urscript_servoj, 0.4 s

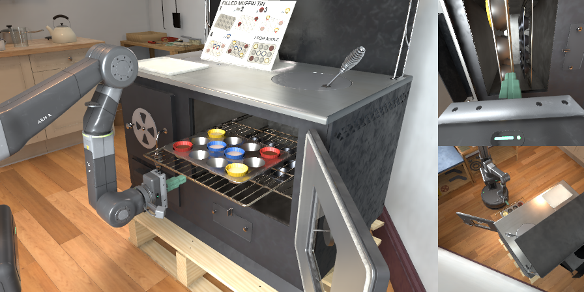R joints -17 80 104 2 -94 90, 618 97 775, 96 27 0, 0 0 -100, 0. Torso joints 431. Base. Camera 249 -758 1294, 46 79 -40, 86 -51 0
servoj([-0.2983, 1.4038, 1.8109, 0.0280, -1.6439, 1.5748])
rq_move(255)
set_torso([0.431])
set_base([0.000, 0.000, 0.0000])

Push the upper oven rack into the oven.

servoj([-0.2938, 1.3901, 1.6559, 0.0237, -1.4742, 1.5704])
rq_move(254)
